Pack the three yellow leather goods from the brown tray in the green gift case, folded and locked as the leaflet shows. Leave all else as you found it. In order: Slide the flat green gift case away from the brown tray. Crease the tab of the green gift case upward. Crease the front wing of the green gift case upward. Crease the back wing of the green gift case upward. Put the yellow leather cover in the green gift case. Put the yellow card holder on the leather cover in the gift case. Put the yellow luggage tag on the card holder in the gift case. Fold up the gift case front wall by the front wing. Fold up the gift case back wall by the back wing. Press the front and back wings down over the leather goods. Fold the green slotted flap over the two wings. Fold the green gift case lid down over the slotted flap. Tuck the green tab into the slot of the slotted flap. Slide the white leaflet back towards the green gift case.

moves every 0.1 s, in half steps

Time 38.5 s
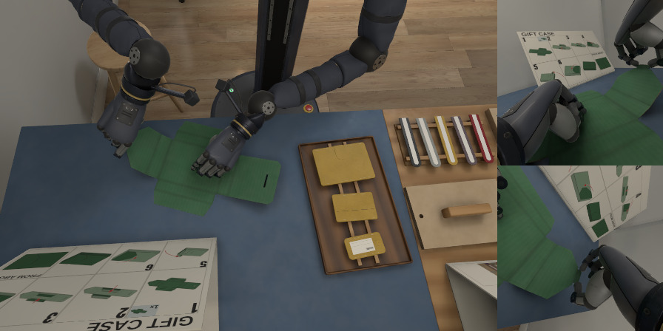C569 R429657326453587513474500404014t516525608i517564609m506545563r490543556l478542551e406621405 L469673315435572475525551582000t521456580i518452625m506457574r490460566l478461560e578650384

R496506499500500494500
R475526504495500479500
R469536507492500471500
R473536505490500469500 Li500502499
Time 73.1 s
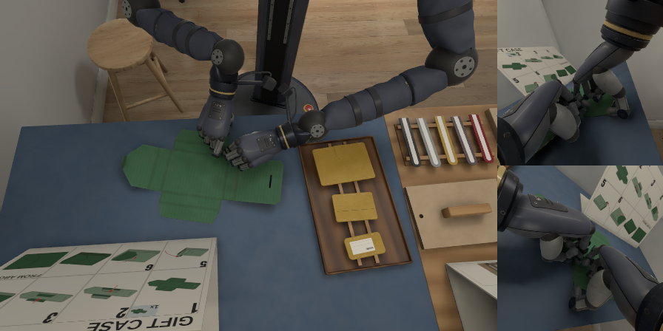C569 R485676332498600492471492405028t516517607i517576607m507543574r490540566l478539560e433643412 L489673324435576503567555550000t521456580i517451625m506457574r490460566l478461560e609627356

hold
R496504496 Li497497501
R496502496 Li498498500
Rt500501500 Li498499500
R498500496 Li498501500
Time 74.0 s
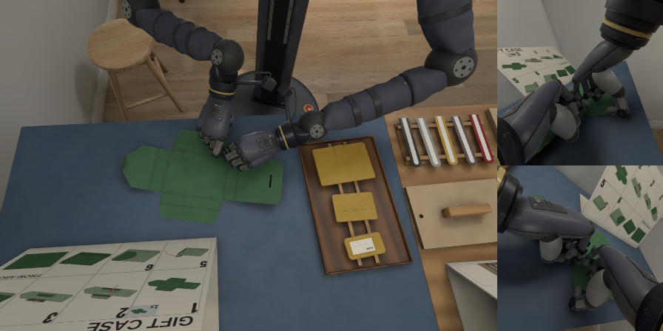C569 R485675332498600492471492405027t516518607i517576607m507543574r490540566l478539560e433643412 L489673324435576503567555550000t521456580i517451625m506457574r490460566l478461560e609627356

Li499501499
Li499503499
hold
R497502497t500500499
hold
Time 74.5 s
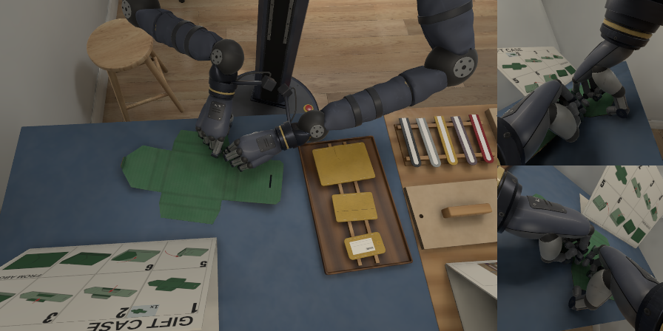C569 R485675332498600492471492405027t517518606i517576607m507543574r490540566l478539560e433643412 L489673324435576503567555550000t521456580i517450625m506457574r490460566l478461560e609627356

Li499504499
R498502496
Rt499499500
Li500504498
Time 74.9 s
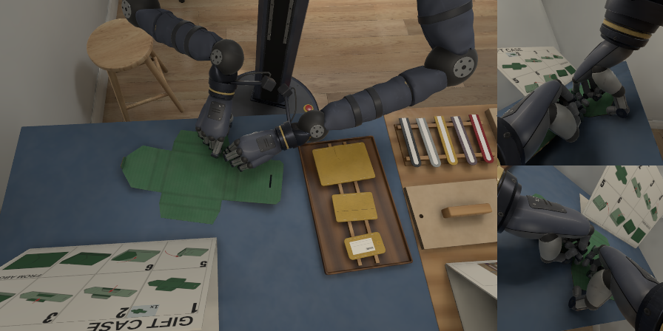C569 R485675332498600492471492405027t516517606i517576607m507543574r490540566l478539560e433643412 L489673324435576503567555550000t521456580i517451625m506457574r490460566l478461560e609627356

hold
Li500505498
R498502496 Li500506498
R498500493 Li500507498
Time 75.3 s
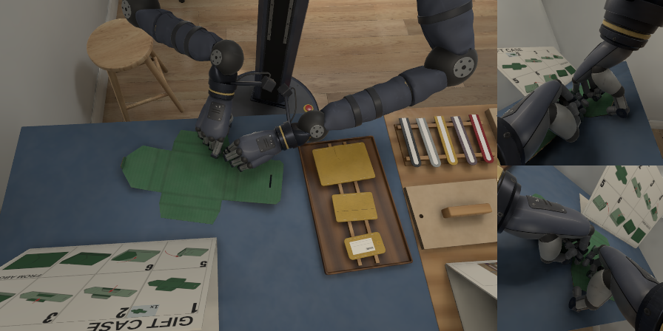C569 R485676331498600492471492405028t516517607i517576607m507543574r490540566l478539560e433643412 L489673324435576503567555550000t521456580i517451625m506457574r490460566l478461560e609627356

R498500493t500501499 Li501509496
Li501507497
Rt500502499
Li501506497
hold
Rt500502499
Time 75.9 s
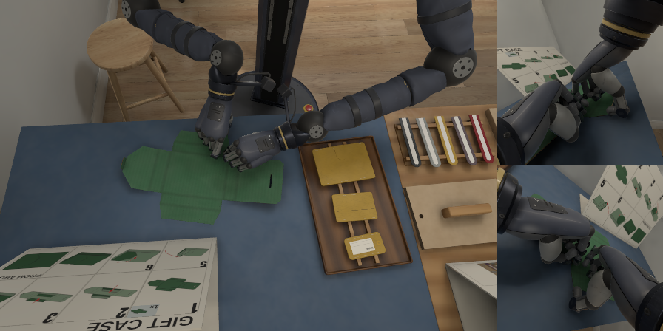C569 R485675331498600492471492405028t516517607i517576607m507543574r490540566l478539560e433643412 L488673324435576503567555550000t521456580i517453624m506457574r490460566l478461560e608627356

R498500493
R497498492
R497496492
R497494492t501503499
R495494490
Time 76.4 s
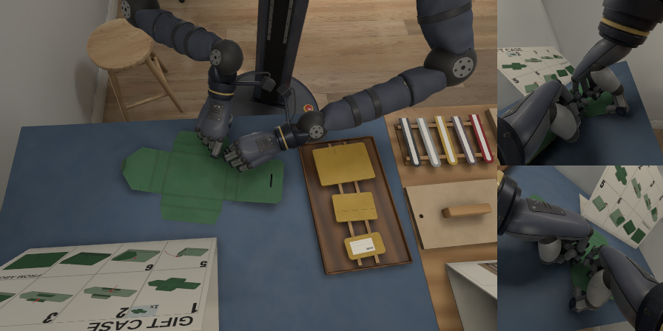C569 R485675331498600492471492405028t516516607i517576607m507543574r490540566l478539560e433643411 L488673324435576503567555550000t521456580i517453624m506457574r490460566l478461560e608627356

R497494489
Li500505498
Rt501503498
hold
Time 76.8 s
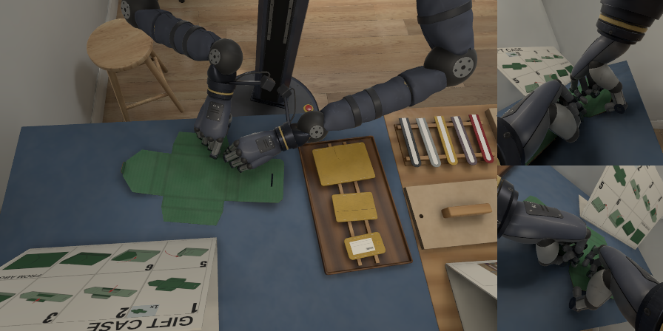C569 R484674331498600492471492405028t516517607i517576607m507543574r490540566l478539560e433642411 L488673323435576503567555550000t521456580i517453624m506457574r490460566l478461560e608627356

hold
Rt501503498 Li500505498
hold
Rt501503498
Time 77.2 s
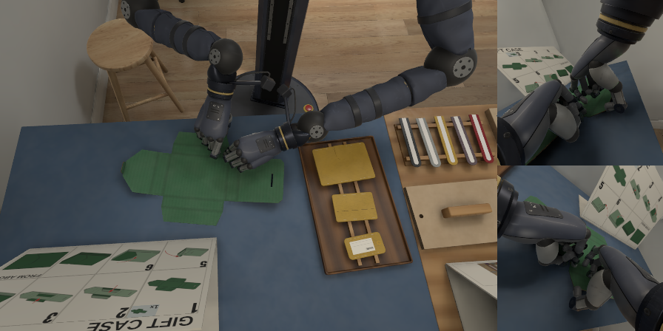C569 R484674331498600492471492405027t516517607i517576607m507543574r490540566l478539560e433642411 L489673323435576503567555550000t521456580i517453624m506457574r490460566l478461560e608627356

R497498492 Li500504498
R497496489
R497494486e497494486
R497494486
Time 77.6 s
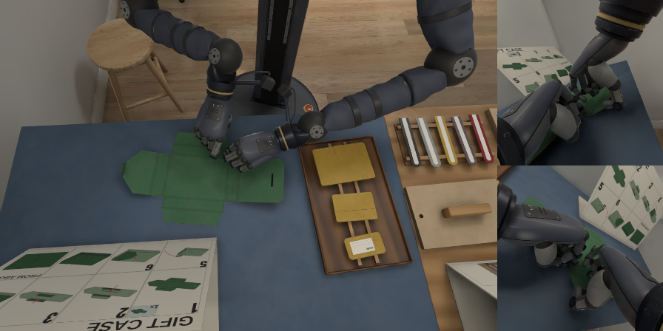C569 R484673330498600492471492405027t516518606i517576607m507543574r490540566l478539560e432642410 L489673323435576503567555550000t521456580i517452624m506457574r490460566l478461560e608627356

R495492485
R495492482t501502499 Li500504499
R495496485
hold
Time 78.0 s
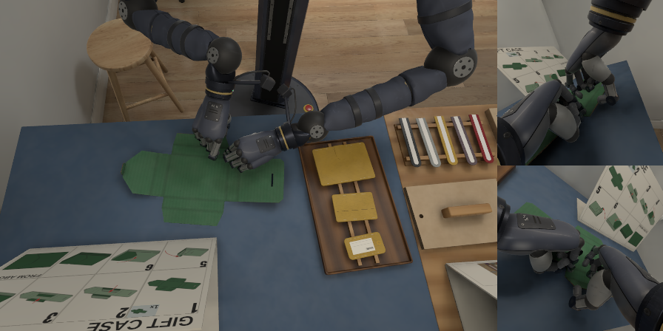C569 R484670328498600492471492405026t516519606i517576607m507543574r490540566l478539560e432641408 L489673323435576503567555550000t521456580i517452625m506457574r490460566l478461560e608627356

Li500503499
hold
R497506492t501500500
R495502485 Li500504498
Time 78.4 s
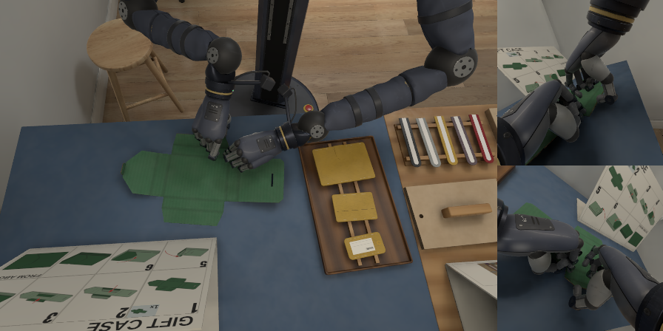C569 R484670328498600492471492405026t517519606i517576607m507543574r490540566l478539560e432641408 L489673324435576503567555550000t521456580i517451625m506457574r490460566l478461560e609627356

R493498478t501500500 Li500505498
R493500472t500501500
R493504469t499500500 Li500504499
R495506473
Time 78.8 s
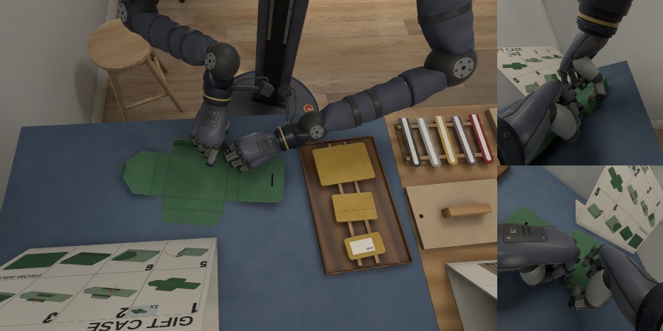C569 R483669323498600492471492405026t517518606i517576607m507543574r490540566l478539560e433640405 L489673323435576503567555550000t521456580i517452624m506457574r490460566l478461560e608627356

R496506478
R497506486t499500500
R498502493t499500500 Li500505498
R499492499
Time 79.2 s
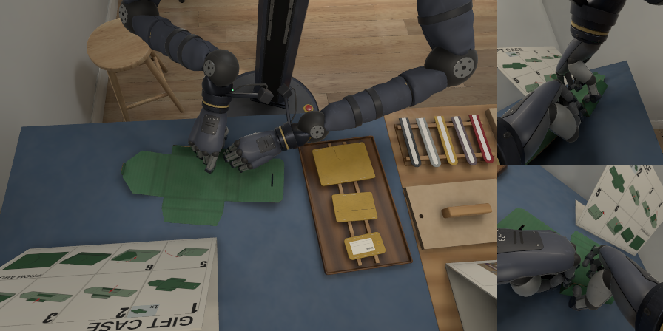C569 R482670320498600492471492405027t516518606i517576607m507543574r490540566l478539560e434640403 L489673324435576503567555550000t521456580i517451625m506457574r490460566l478461560e609627356

R499482504 Li500504498
R500476508 Li500505498
R500476508 Li500504498
R500484506
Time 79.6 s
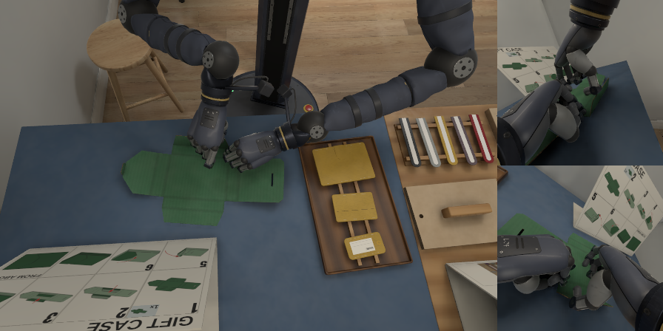C569 R482665322498600492471492405027t516518606i517576607m507543574r490540566l478539560e433640403 L489673323435576503567555550000t521456580i517452624m506457574r490460566l478461560e608627356

hold
hold
R500502497
hold
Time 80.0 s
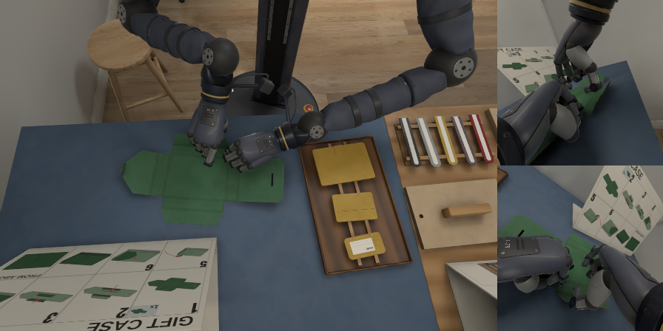C569 R483664322498600492471492405027t516518606i517576607m507543574r490540566l478539560e433640403 L489673323435576503567555550000t521456580i517452624m506457574r490460566l478461560e608627356

R488500492503494500500 Li500503498
R462498479506480500500 L502514504i500502499
R435498468507472498500 L500512503
R423504462507472498500e433460499 L500510503i499501499
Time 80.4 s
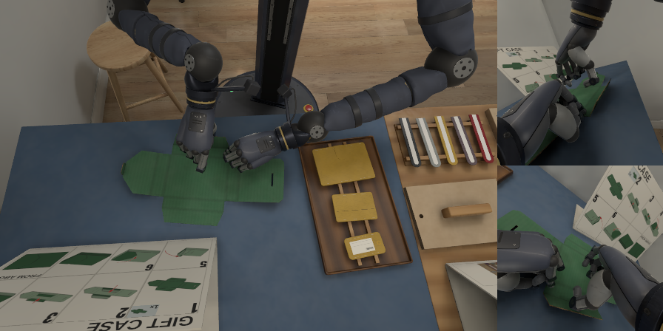C569 R475664318499600495483495402027t516518606i517576607m507543574r490540566l478539560e426636402 L489673323435576503567555550000t521456580i517452624m506457574r490460566l478461560e608627355

R425512464506478500500e443462503
R429522468 L502508504i499500499
R439532474501498499500 Li499500499
R460542485 Li499499500
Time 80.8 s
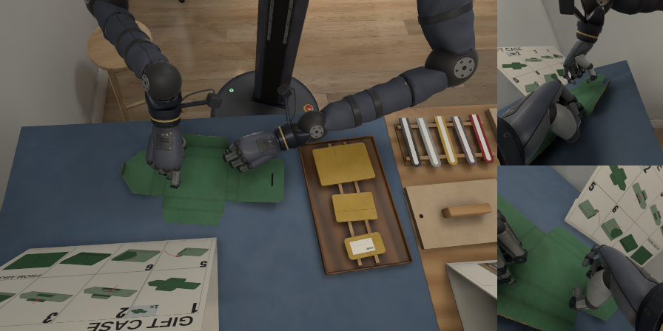C569 R460669311500600499493499400027t516518606i517576607m507543574r490540566l478539560e417630403 L489673323436576503567555550000t521456580i517452624m506457574r490460566l478461560e609626355

R480544492 Li499499500
R494538497 Li499498500
R500526500
R500512500 Li498498500
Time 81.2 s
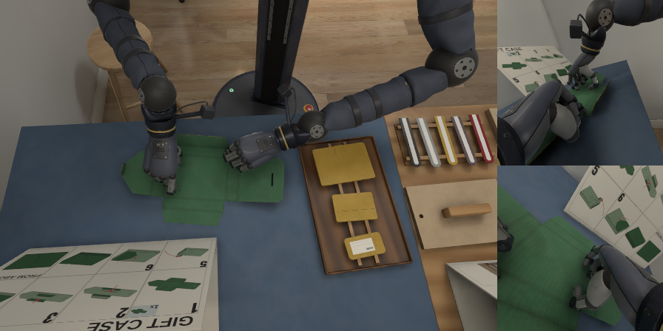C569 R457676310500600498493498400027t515518606i517576607m507543574r490540566l478539560e418631405 L489673324436577503567554550000t521456580i517451625m506457574r490460566l478461560e609626355

Li498498500
R499508499500500500500t501499501 L499508501i498498500
Li498497500
R497508503 L499508504501502499500
R495508512500504500500 L496508510501506499500
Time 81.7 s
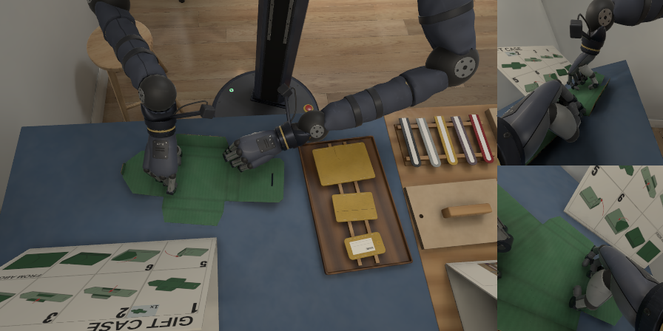C569 R457676310500600498492498400026t516519606i517576607m507543574r490540566l478539560e418631405 L489673324436577504568554549000t521456580i517450625m506457574r490460566l478461560e609626355

R494508519500508500500t501498500 L495508514500510500500
R494508522500510500500 L494508519500512500500
R493508523500508500500 L495506520501512499500
R493508523500508500500t501496501 L497506519501512499500
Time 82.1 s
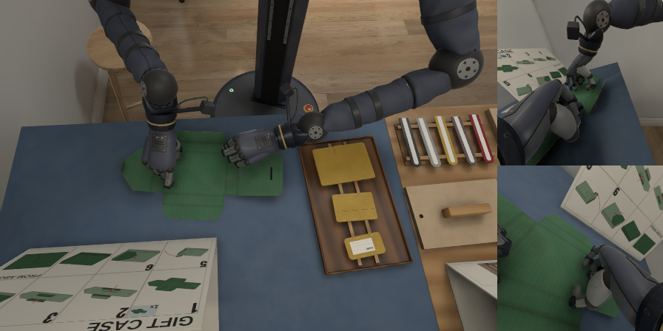C569 R456676314500600498486498401025t517519606i517576607m507543574r490540566l478539560e417632408 L488673328436576509572554544000t521456580i517449625m506457574r490460566l478461560e608624352

R494508522500508500500t500496501 L496508516501510499500
R494508522500510500500
R494508522501508501500t500496501
Rt500496501
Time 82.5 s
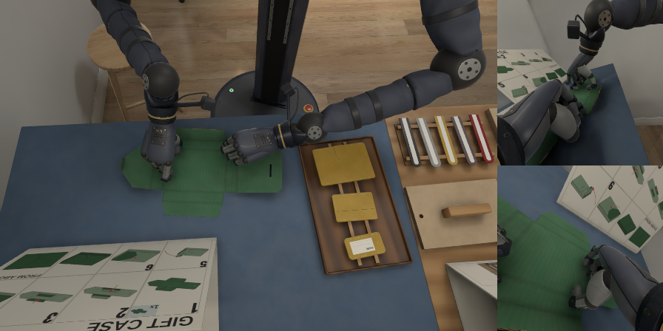C569 R455676318500600498481498402026t517519607i517576607m507543574r490540566l478539560e417633412 L488673329437576511573554541000t521456580i517449625m506457574r490460566l478461560e608622350

R497502506t499495501 L499500501
R499484504 L500480500
R501466499t499496500 L501462493500498500500
R506454487500496500500t500501499 L499454480501488501500i499499500
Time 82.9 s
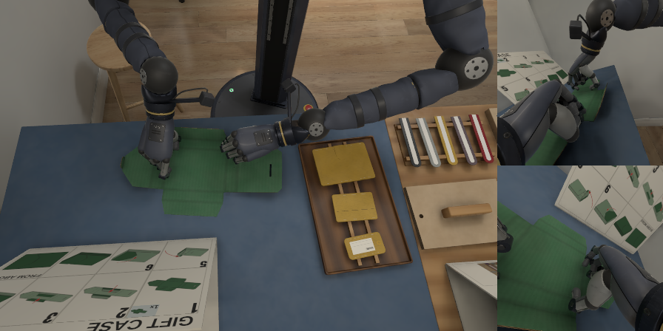C569 R455671318500600499481498402031t516514607i517576607m507543574r490540566l478539560e416632411 L488668328437577510572554543000t521456580i517451625m506457574r490460566l478461560e609620349

R516460471503486500500t500503499 L494462465501474501500i500501500
R530476443508476500500 L490482445503460503500
R539494425513470501500 L488498430504448504500e470578565
R543498420513466501500 L488504424506442505500
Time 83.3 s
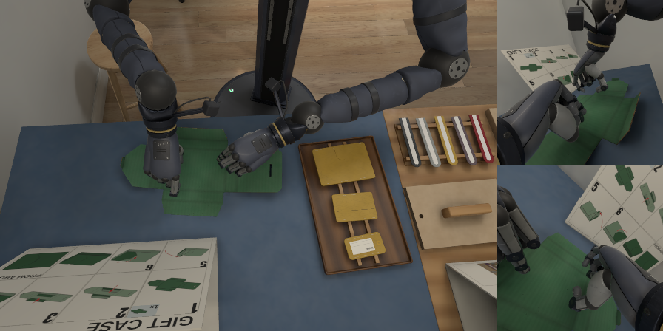C569 R462667305499600506500506400028t516517606i517576607m507543574r490540566l478539560e419629398 L485664314435575492553554565000t521456580i517452624m506457574r490460566l478461560e607629357

R543498420511466499500 L488504424504442504500
R542498422511466499500 L488504424504442504500
R535498435510470501500 L490504437504450504500
R518498465 L496504466501472501500e450526531
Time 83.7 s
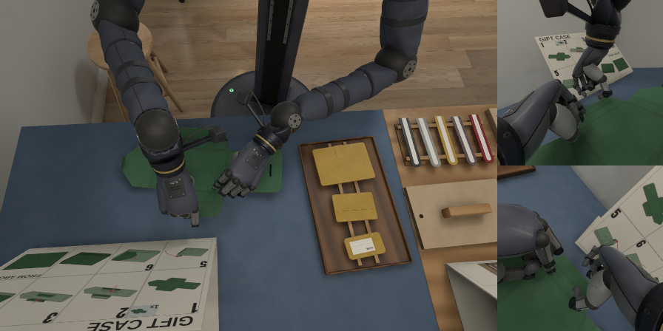C569 R470666290496599514523514404028t516517606i517576607m507543574r490540566l478539560e430621380 L483665299439574471524552582000t521456580i517452625m506457574r490460566l478461560e590644371

R505500491500496500500 L500502492499490499500
R499500501499500499500
hold
L497498500500500500500
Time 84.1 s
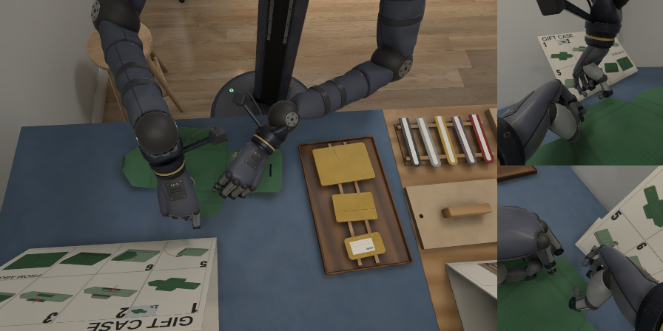C569 R470666290497599513523514404028t516517606i517576607m507543574r490540566l478539560e431621379 L483665299440574469522552582000t521456580i517452625m506457574r490460566l478461560e588645372

L499500499
R501502501
hold
hold
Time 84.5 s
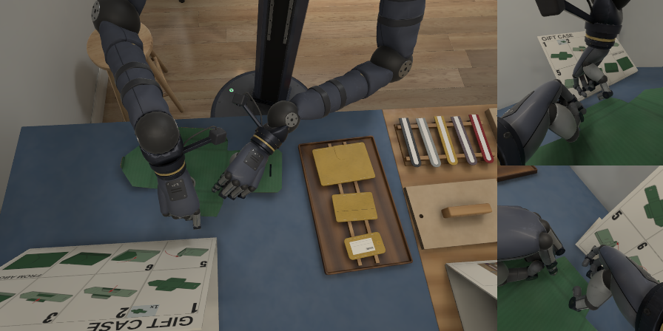C569 R470667290497599513523514404028t516517606i517576607m507543574r490540566l478539560e431621379 L483665298440574469522552583000t521456580i517452625m506457574r490460566l478461560e588645372

hold
R522510491500486500500 L508518497500486500500
R543522482500474500500 L518534495500474500500
R536530487500480500500 L515538498500480500500
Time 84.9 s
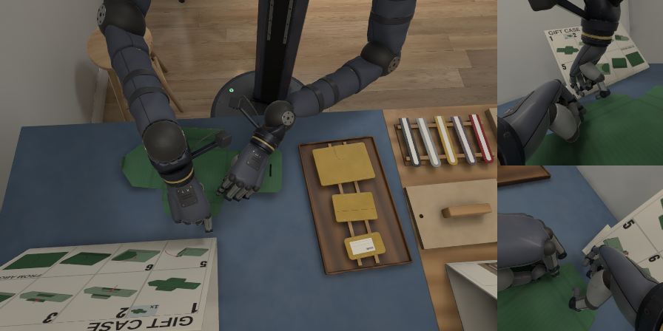C569 R476670288495599513534514407028t516517606i517576607m507543574r490540566l478539560e434620377 L486669297444574463513552585000t521456580i517452625m506457574r490460566l478461560e584648379

R515534495500490500500 L510530498500490500500
R506532500 L503526500
R500522500 L499524501500498500500
R500512500 L499518501
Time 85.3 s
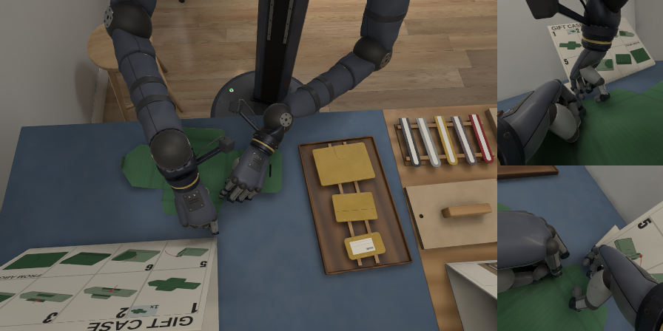C569 R477676288495599513537514408028t516517606i517576607m507543574r490540566l478539560e437621376 L487673297445573461510553584000t521456580i517451625m506457574r490460566l478461560e581650384

L500518500
hold
Ri499501501
Li500503499
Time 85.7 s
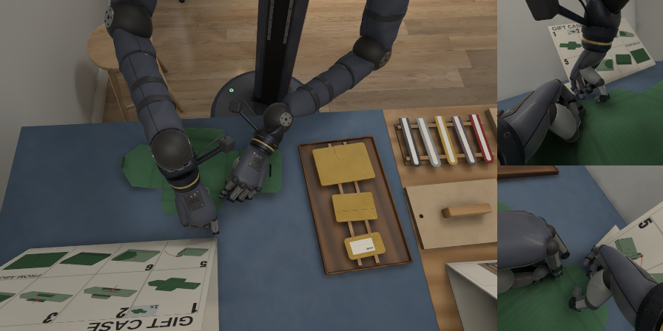C569 R477676288495599513537514408027t516517606i516576607m507543574r490540566l478539560e437622376 L487673297445573460510553584000t521456580i517450625m506457574r490460566l478461560e580650385

R500504503e490498502
R500504508e487500505
R499504510 Li501504499
R499504510
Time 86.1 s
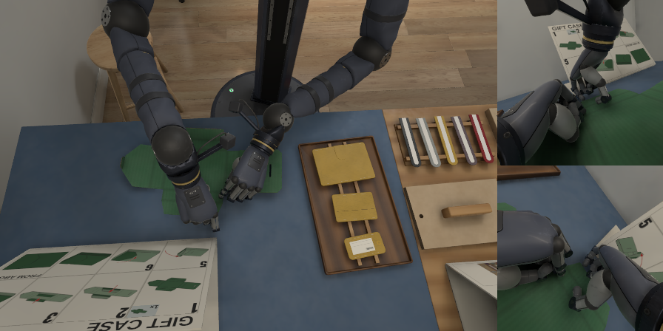C569 R477675290495599512537513408028t516517606i516577607m507543574r490540566l478539560e436622377 L487673297445573460510553584000t521456580i517451625m506457574r490460566l478461560e580650385

R499506510i500500501
R501506511
Ri500497501 Li500504499
hold
Ri501494500
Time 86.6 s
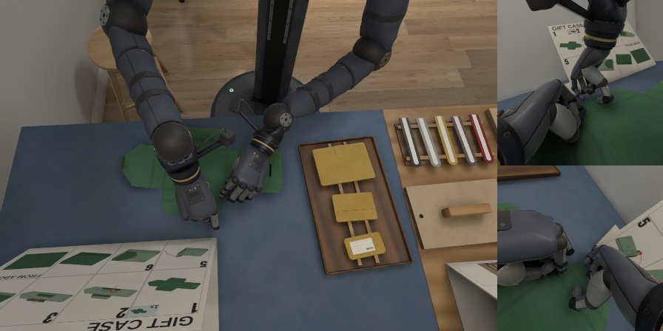C569 R477675291495599512536513408030t516517606i515581609m507543574r490540566l478539560e434623378 L486673297445573460510553584000t521456580i517452625m506457574r490460566l478461560e580650385

Ri501493499 Li500503499
Ri501492499
R500508506
R500504506i501491499
Ri501491498
R500502506i501490498 Li500503499
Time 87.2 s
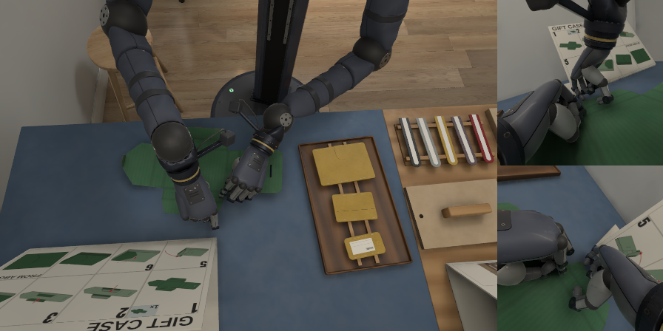C569 R477675291495599512536513408029t516517606i515580609m507543574r490540566l478539560e434623378 L486673297445573460510553584000t521456580i517453624m506457574r490460566l478461560e580650385

R502500507i502490497
R503500506i502489497
hold
R504502504i502489497 Li500501500
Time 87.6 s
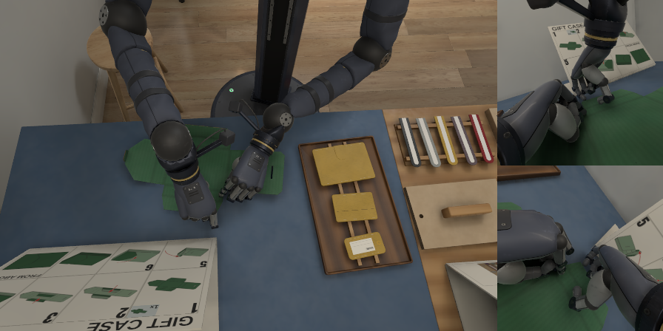C569 R477675291495599512536513408028t516517606i516578608m507543574r490540566l478539560e434622378 L486673297445573460510553584000t521456580i517454624m506457574r490460566l478461560e580650385

R504502504
Ri502490496 Li499500500
Ri502490496
Li500499500
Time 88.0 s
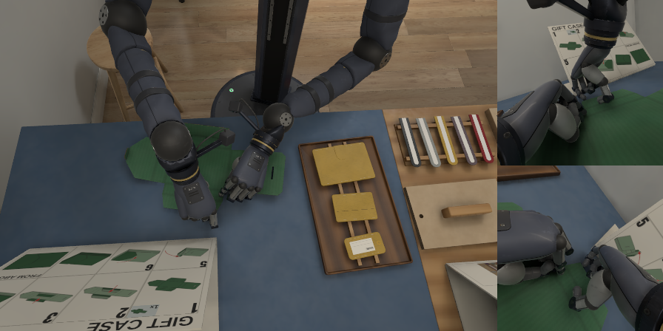C569 R477674291495599512536513408028t516517606i516576608m507543574r490540566l478539560e434622378 L486672297444573461510553584000t521456580i518454624m506457574r490460566l478461560e580650385

hold
hold
hold
R505500507 Li499498501
